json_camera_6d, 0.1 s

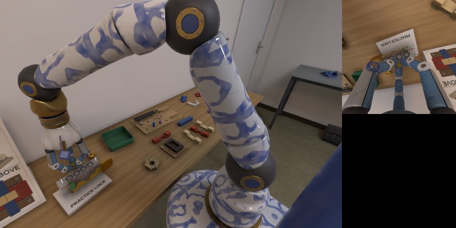R -285 145 494, -4 84 54, -100 -1 -7, 7, tips 0 -11 146, 10 6 146, -10 6 146. Base. Camera 529, 5 -84 -54
{"arm": {"position": [-0.285, 0.145, 0.494], "rotation": [0.051, 0.540, -0.840, -0.998, -0.008, -0.066], "gripper": 0.007, "thumb": [0.000, -0.011, 0.146], "index": [0.010, 0.006, 0.146], "middle": [-0.010, 0.006, 0.146]}, "base": [0.000, 0.000, 0.000]}

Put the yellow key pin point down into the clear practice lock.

{"arm": {"position": [-0.284, 0.147, 0.496], "rotation": [0.051, 0.540, -0.840, -0.998, -0.008, -0.066], "gripper": 0.000, "thumb": [0.000, -0.002, 0.141], "index": [-0.001, -0.001, 0.139], "middle": [0.001, -0.001, 0.139]}, "base": [0.000, 0.000, 0.000]}
